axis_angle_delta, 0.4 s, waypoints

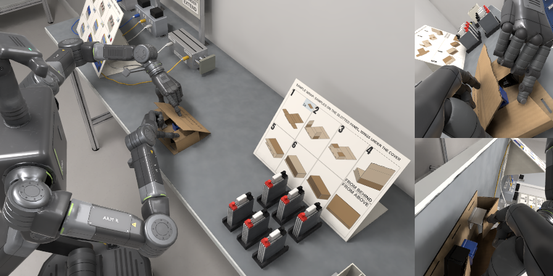R 409 169 45, 76 35 -55, -43 90 -2, 69, tips 10 -9 122, 15 106 123, 6 44 74, -10 40 66, -22 39 59. L 438 243 60, 14 -27 -95, -41 86 -31, 71, tips 15 14 122, 12 -99 124, 6 -43 74, -10 -40 66, -21 -40 59. Base. Camera 323 -851 1055, 15 67 -72, 97 -23 0

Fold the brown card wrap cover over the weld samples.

right position: 0.1 -0.2 -0.5; rotation: 0.33 0.92 -0.21 1.2; gripper: 6.9; thumb: 1.1 0.0 0.1; index: 0.2 0.5 -0.2; middle: 0.0 0.0 0.0; ring: 0.0 0.0 0.0; little: 0.0 0.0 0.0
left position: 0.3 -1.4 -0.4; rotation: 0.59 0.54 -0.60 1.3; gripper: 5.9; thumb: 0.0 -0.4 0.1; index: 0.7 0.4 0.2; middle: 0.0 0.0 0.0; ring: 0.0 0.0 0.0; little: 0.0 0.0 0.0
base: 0.0 0.0 0.0
